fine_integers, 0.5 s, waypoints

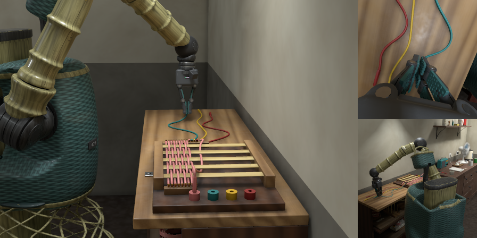R 481 216 40, 7 -19 -98, -94 -33 0, 4. Base. Camera 925 -1334 432, -28 92 -26, 96 29 0
48089,21562,3990,24582,-17413,2532,420,0,0,0

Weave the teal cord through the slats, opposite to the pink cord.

48498,20088,6761,26917,-13949,2982,207,1,0,2
